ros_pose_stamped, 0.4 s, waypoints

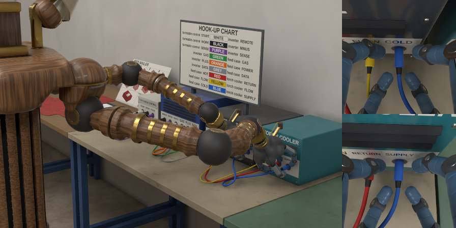R 857 -419 73, 69 3 -72, -48 -73 -49, 50, tips 0 -42 178, 41 0 179, 1 28 178, -28 -1 178. L 856 -190 77, 69 2 -72, 53 -69 49, 50, tips 0 42 179, 42 0 179, 0 -28 179, -28 0 179. Base. Camera -654 -1709 821, 58 77 -26, 80 -60 1
right_pose: {position: {x: 0.8567, y: -0.4195, z: 0.0735}, orientation: {x: -0.864, y: 0.337, z: -0.343, w: 0.149}}
right_gripper: {position: 0.0498}
right_thumb: {thumb_x: 0.0000, thumb_y: -0.0417, thumb_z: 0.1784}
right_index: {index_x: 0.0412, index_y: -0.0003, index_z: 0.1786}
right_middle: {middle_x: 0.0009, middle_y: 0.0277, middle_z: 0.1777}
right_ring: {ring_x: -0.0276, ring_y: -0.0013, ring_z: 0.1782}
left_pose: {position: {x: 0.8563, y: -0.1901, z: 0.0773}, orientation: {x: 0.852, y: 0.365, z: 0.348, w: 0.138}}
left_gripper: {position: 0.0500}
left_thumb: {thumb_x: 0.0000, thumb_y: 0.0420, thumb_z: 0.1788}
left_index: {index_x: 0.0420, index_y: -0.0005, index_z: 0.1789}
left_middle: {middle_x: 0.0001, middle_y: -0.0277, middle_z: 0.1787}
left_ring: {ring_x: -0.0278, ring_y: -0.0001, ring_z: 0.1788}
base: {forward: 0.0000, left: 0.0000, turn_left: 0.000}

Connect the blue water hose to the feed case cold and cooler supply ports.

right_pose: {position: {x: 0.8529, y: -0.4196, z: 0.0853}, orientation: {x: -0.863, y: 0.338, z: -0.344, w: 0.153}}
right_gripper: {position: 0.0494}
right_thumb: {thumb_x: 0.0000, thumb_y: -0.0415, thumb_z: 0.1785}
right_index: {index_x: 0.0420, index_y: -0.0003, index_z: 0.1788}
right_middle: {middle_x: 0.0000, middle_y: 0.0277, middle_z: 0.1787}
right_ring: {ring_x: -0.0276, ring_y: -0.0001, ring_z: 0.1785}
left_pose: {position: {x: 0.8527, y: -0.1900, z: 0.0890}, orientation: {x: 0.852, y: 0.365, z: 0.348, w: 0.138}}
left_gripper: {position: 0.0502}
left_thumb: {thumb_x: 0.0000, thumb_y: 0.0419, thumb_z: 0.1792}
left_index: {index_x: 0.0421, index_y: -0.0005, index_z: 0.1789}
left_middle: {middle_x: 0.0000, middle_y: -0.0275, middle_z: 0.1787}
left_ring: {ring_x: -0.0277, ring_y: -0.0002, ring_z: 0.1788}
